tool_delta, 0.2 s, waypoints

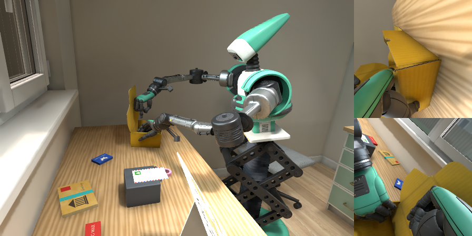R -172 350 1096, -16 97 -18, -63 -24 -74, 0, tips 21 44 80, 17 48 124, 6 44 74, -10 40 66, -23 39 59. L -161 449 1020, -78 62 -2, -6 -10 -99, 5, tips 14 -38 123, 21 -59 125, 2 -56 123, -12 -54 122, -27 -56 109. Base. Camera 495, 1 31 95, 100 -5 0

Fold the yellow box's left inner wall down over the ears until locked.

R514530518501503491500t500500500i500500500m500500500r500500500l500500500 L502500502500500500495t500486495i499510497m502508496r500502499l500500500 B500500500
